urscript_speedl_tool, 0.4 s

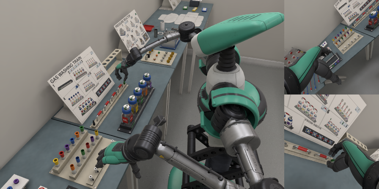R -139 809 1202, 1 100 0, -85 1 53, 22, tips 15 29 123, 23 66 125, 7 66 124, -10 40 65, -21 39 59. L -74 609 415, 1 100 0, 86 -1 -50, 96, tips 15 12 123, 21 -106 124, 4 -106 125, -13 -107 122, -28 -104 102. Base. Camera 908, -1 62 79, 100 2 0

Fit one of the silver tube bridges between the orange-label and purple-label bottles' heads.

speedl(in_tool([0.021, 0.024, 0.059, -0.02, -0.01, -0.33]), a=5) # right
rq_move(179) # right
set_thumb([0.000, 0.000, 0.000]) # right
set_index([0.000, 0.000, 0.000]) # right
set_middle([0.000, 0.000, 0.000]) # right
set_ring([0.000, 0.000, 0.000]) # right
set_little([0.000, 0.000, 0.000]) # right
speedl(in_tool([0.000, 0.000, 0.000, 0.00, 0.00, 0.00]), a=5) # left
rq_move(0) # left
set_thumb([0.000, 0.000, 0.000]) # left
set_index([0.000, 0.000, 0.000]) # left
set_middle([0.000, 0.000, 0.000]) # left
set_ring([0.000, 0.000, 0.000]) # left
set_little([0.000, 0.000, 0.000]) # left
set_base([0.000, 0.000, 0.000])
